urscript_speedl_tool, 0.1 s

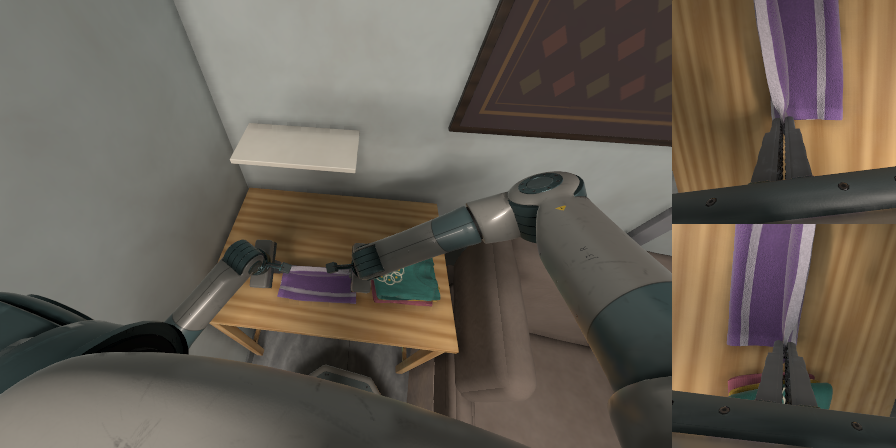R 56 773 353, -9 94 32, 7 -31 95, 4. L -183 778 373, 13 93 34, -6 35 -93, 4. Base. Head 14 54. Camera 870, 0 81 58, 100 0 0

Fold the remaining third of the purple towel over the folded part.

speedl(in_tool([-0.003, -0.064, 0.020, -0.22, 0.00, -0.03]), a=5) # right
rq_move(255) # right
speedl(in_tool([-0.004, 0.064, 0.014, 0.21, 0.03, 0.01]), a=5) # left
rq_move(250) # left
set_base([0.000, 0.000, 0.00])
set_head([0.00, 0.00])
